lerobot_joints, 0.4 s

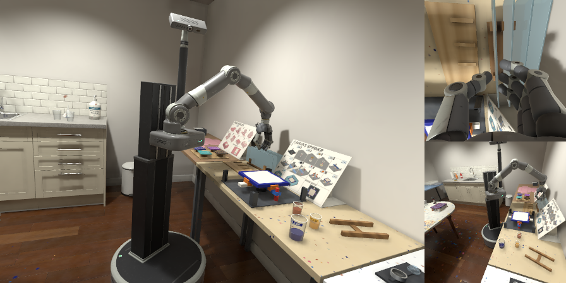R joints -54 45 12 79 -24 63 -4, 361 593 168, -1 7 -100, 60 80 5, 13, tips 0 -19 176, 30 17 178, 0 17 178, -30 17 178. Torso joints 811. Base. Camera 937 -1028 516, -51 83 -20, 84 54 10
{"j1.pos": -54.1, "j2.pos": 44.7, "j3.pos": 12.2, "j4.pos": 79.1, "j5.pos": -24.4, "j6.pos": 62.8, "j7.pos": -3.5, "grip.pos": 8, "thumb_x.pos": 0.0, "thumb_y.pos": -18.7, "thumb_z.pos": 175.7, "index_x.pos": 30.3, "index_y.pos": 17.3, "index_z.pos": 178.5, "middle_x.pos": 0.0, "middle_y.pos": 17.2, "middle_z.pos": 178.0, "ring_x.pos": -30.3, "ring_y.pos": 17.3, "ring_z.pos": 177.8, "t1.pos": 810.7, "forward.pos": 0.0, "left.pos": 0.0, "turn_left.pos": 0.0}

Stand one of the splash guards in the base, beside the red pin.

{"j1.pos": -57.5, "j2.pos": 44.2, "j3.pos": 11.5, "j4.pos": 81.0, "j5.pos": -27.0, "j6.pos": 57.0, "j7.pos": -1.6, "grip.pos": 8, "thumb_x.pos": 0.0, "thumb_y.pos": -18.7, "thumb_z.pos": 175.8, "index_x.pos": 30.3, "index_y.pos": 17.3, "index_z.pos": 178.6, "middle_x.pos": 0.0, "middle_y.pos": 16.9, "middle_z.pos": 178.0, "ring_x.pos": -30.3, "ring_y.pos": 17.3, "ring_z.pos": 177.7, "t1.pos": 810.7, "forward.pos": 0.2, "left.pos": 0.0, "turn_left.pos": 0.0}
